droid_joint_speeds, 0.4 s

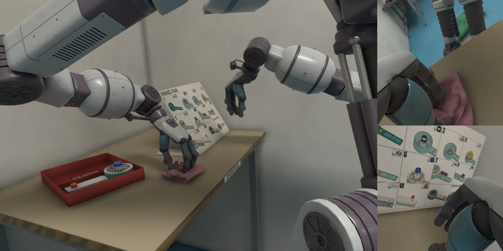R joints 49 30 -47 122 20 -91 46, 613 -36 160, 1 0 -100, 99 17 1, 32, tips 22 32 153, 30 84 155, 6 84 154. L joints 61 61 -72 108 101 -74 -93, 454 245 29, 0 -1 -100, 64 77 0, 33, tips 21 -32 153, 30 -85 154, 6 -85 154. Torso joints 524. Base. Camera -432 378 358, 96 -20 -21, -22 -97 -8

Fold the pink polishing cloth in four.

[0.00, 0.00, 0.00, 0.00, 0.00, 0.00, 0.00, 0.73, 0.000, 0.000, 0.000, 0.000, 0.000, 0.000, 0.000, 0.000, 0.000, -0.01, -0.01, 0.00, -0.01, 0.00, 0.00, -0.01, 0.72, 0.000, 0.000, 0.000, 0.000, 0.000, 0.000, 0.000, 0.000, 0.000, 0.000, 0.000, 0.000, 0.000]
